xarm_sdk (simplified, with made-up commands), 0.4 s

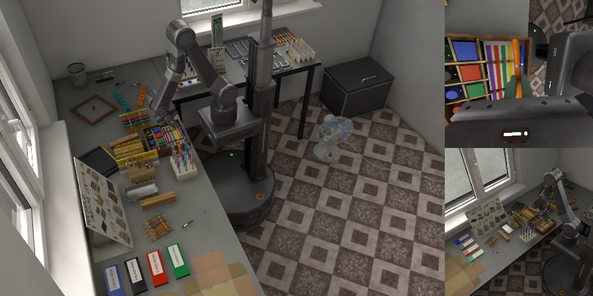R 333 -33 99, -38 -2 -93, -92 -4 38, 10. Base. Camera 735 1463 1514, -28 -63 -72, -90 43 -2
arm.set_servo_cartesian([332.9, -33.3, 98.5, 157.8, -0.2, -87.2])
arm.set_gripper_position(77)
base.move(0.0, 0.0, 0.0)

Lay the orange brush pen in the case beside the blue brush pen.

arm.set_servo_cartesian([321.7, -21.8, 79.6, 155.9, -0.3, -93.4])
arm.set_gripper_position(55)
base.move(0.0, 0.1, 0.0)
